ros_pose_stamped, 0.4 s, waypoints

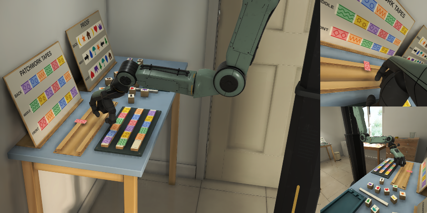R 618 64 837, 4 0 -100, 94 -35 4, 27, tips 22 24 129, 22 88 130, 8 52 90, -13 48 79. Base. Camera -183 1212 1565, 40 -81 -43, -89 -45 3
pose: {position: {x: 0.6175, y: 0.0638, z: 0.8370}, orientation: {x: 0.821, y: 0.570, z: 0.015, w: 0.012}}
gripper: {position: 0.0265}
thumb: {thumb_x: 0.0219, thumb_y: 0.0244, thumb_z: 0.1285}
index: {index_x: 0.0222, index_y: 0.0878, index_z: 0.1301}
middle: {middle_x: 0.0082, middle_y: 0.0523, middle_z: 0.0897}
ring: {ring_x: -0.0131, ring_y: 0.0483, ring_z: 0.0793}
base: {forward: 0.0000, left: 0.0000, turn_left: 0.000}

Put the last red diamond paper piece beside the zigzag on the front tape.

pose: {position: {x: 0.7013, y: 0.0723, z: 0.8269}, orientation: {x: 0.661, y: 0.751, z: 0.006, w: 0.004}}
gripper: {position: 0.0271}
thumb: {thumb_x: 0.0220, thumb_y: 0.0243, thumb_z: 0.1286}
index: {index_x: 0.0216, index_y: 0.0881, index_z: 0.1303}
middle: {middle_x: 0.0082, middle_y: 0.0523, middle_z: 0.0898}
ring: {ring_x: -0.0132, ring_y: 0.0483, ring_z: 0.0789}
